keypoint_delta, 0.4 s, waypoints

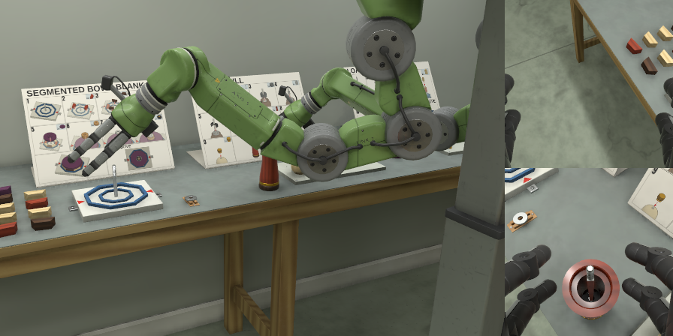R 51 459 1520, -72 67 18, 24 0 97, 64, tips 18 -40 147, 18 40 146, -18 40 147, -18 -40 147. L -312 348 1041, -74 67 2, 3 0 100, 126, tips 18 74 147, 18 -74 147, -18 -74 147, -18 74 147. Base. Camera 603, 1 34 94, 100 -2 0

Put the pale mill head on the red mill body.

R545488510501503494504503506t500497500i500504500m500504500r500496500 L500500500t500500500i500500500m500500500r500500500
